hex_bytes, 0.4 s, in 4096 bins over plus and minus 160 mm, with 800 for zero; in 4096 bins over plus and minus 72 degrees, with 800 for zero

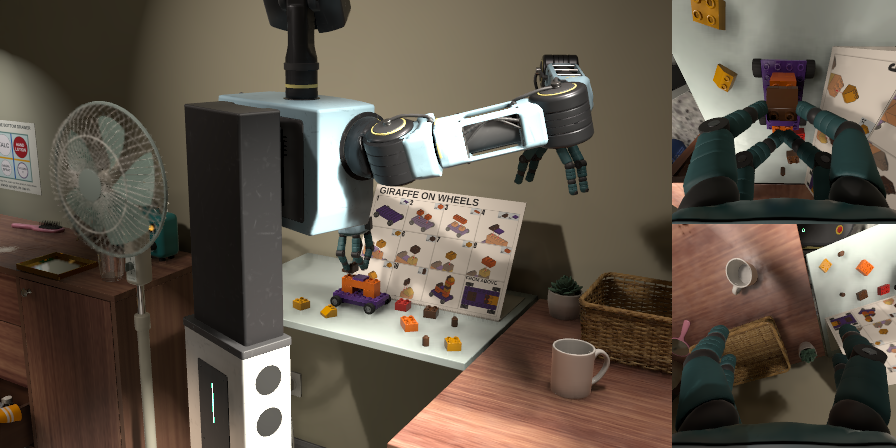R 436 334 1567, 0 100 0, -64 0 77, 112, tips 19 -66 131, 19 66 131, -19 66 131, -19 -66 131. L 55 613 1890, 8 99 -7, 53 1 85, 25, tips 19 18 130, 19 -23 131, -19 -5 130, -19 5 131. Base. Camera 721, 0 26 97, 100 0 0

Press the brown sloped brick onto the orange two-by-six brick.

80080080080080080000080080080080080080080080080080080080080B7F882380D7EF80DE95800800800800800800800800800800800800800800800
